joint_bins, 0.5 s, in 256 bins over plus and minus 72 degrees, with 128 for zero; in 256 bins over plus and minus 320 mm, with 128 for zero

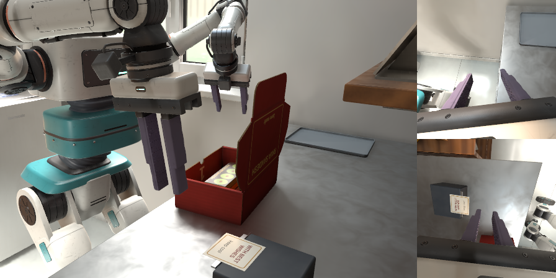R joints 114 31 -111 50 -65 89 -75, 622 -288 166, 11 11 -99, -99 -4 -11, 28. L joints 129 31 -122 109 -64 108 -5, 359 277 148, -22 55 -81, 93 37 0, 70. Torso joints 300. Base. Camera 977 -667 404, -57 76 -30, 80 61 3

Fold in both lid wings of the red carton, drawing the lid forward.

128 128 128 128 128 128 128 56 128 128 128 128 128 128 128 140 128 128 128 142
